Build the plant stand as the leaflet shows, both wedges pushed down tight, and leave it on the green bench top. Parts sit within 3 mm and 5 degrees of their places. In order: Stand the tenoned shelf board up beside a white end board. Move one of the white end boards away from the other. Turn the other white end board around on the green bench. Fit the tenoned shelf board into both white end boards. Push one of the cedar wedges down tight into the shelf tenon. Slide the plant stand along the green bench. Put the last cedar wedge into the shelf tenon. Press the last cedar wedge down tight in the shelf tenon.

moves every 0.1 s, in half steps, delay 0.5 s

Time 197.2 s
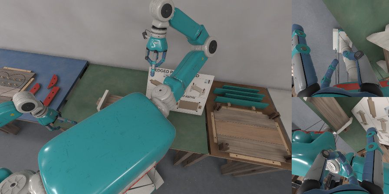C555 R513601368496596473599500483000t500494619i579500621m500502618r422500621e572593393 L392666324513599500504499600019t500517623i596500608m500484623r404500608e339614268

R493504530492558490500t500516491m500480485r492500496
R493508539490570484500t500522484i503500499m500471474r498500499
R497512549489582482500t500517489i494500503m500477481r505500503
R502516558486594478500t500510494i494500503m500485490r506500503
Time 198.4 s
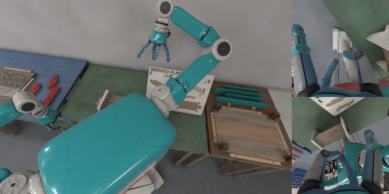C555 R515609393482593468492467406000t500492621i575500622m500504621r425500622e583589378 L392666324513599500504499600019t500517623i596500608m500484623r404500608e339614268

R602538541489608471500t500509494i494500503m500487490r506500503e513486453
R602534527490598473500t500502499i494500503m500496498r506500503e511488457
R597528518492588474500t500496502i494500503m500504503r506500503e507488461
R588524510495576478500i499500500m500504502r501500500e504490467
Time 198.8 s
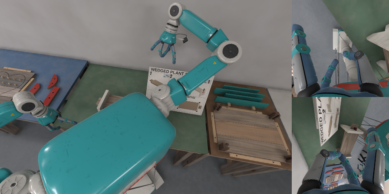C555 R528618407479594474422468446000t500494619i582500618m500502619r418500618e587587370 L392666324513599500504499600019t500517623i596500608m500484623r404500608e339614268

R575518504495564482500i505500498r495500498e504492471
R562512500495548487500t500505497i509500495m500494496r491500495e504494478
R543508498498532490500t500515490i508500496m500480485r492500496
R523504497499518493500t500522484i502500499m500471475r498500499
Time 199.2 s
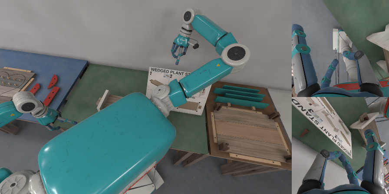C555 R550626415482597481403486520000t500493620i576500621m500503619r424500621e590584360 L392666324513599500504499600019t500517623i596500608m500484623r404500608e339614268

Rt500517489i494500503m500478482r506500503
Rt500510494i494500503m500486491r506500503
Rt500503498i494500503m500496498r506500503
Rt500498501i494500503m500504503r506500503
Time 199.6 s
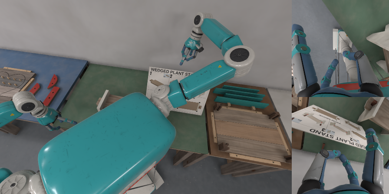C555 R566631416487598485421499562000t500494620i582500619m500503619r419500619e590582353 L392666324513599500504499600019t500517623i596500608m500484623r404500608e339614268

Rt500498501i499500500r501500500
Ri505500497m500503501r495500497
R500498500t500504497i509500495m500494496r491500495
Rt500514491i508500496m500481485r492500496
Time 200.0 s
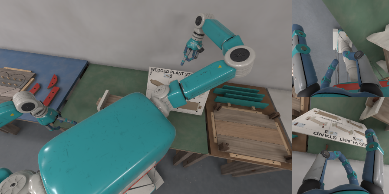C555 R567631416488598485423500564000t500494620i577500621m500502619r423500621e590582353 L392666324513599500504499600019t500517623i596500608m500484623r404500608e339614268

Rt500521484i503500499m500472474r497500499
R500496500t500516488i495500502m500478481r504500502
Rt500509493i494500503m500487490r506500503
Rt500502498i494500503m500496498r506500503
